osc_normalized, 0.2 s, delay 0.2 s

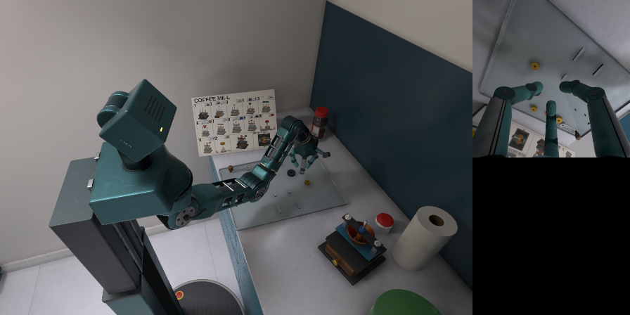R 581 272 144, 0 0 -100, -99 -12 0, 33, tips 0 -25 152, 21 12 153, -22 13 153. Base. Camera 179 -502 991, 12 72 -68, 98 -20 -4

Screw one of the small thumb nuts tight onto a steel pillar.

[-0.061, 0.264, -0.128, 0.005, 0.002, 0.143, 0.55, 0.000, 0.000, 0.000, 0.000, 0.000, 0.000, 0.000, 0.000, 0.000, 0.000, 0.000, 0.000]
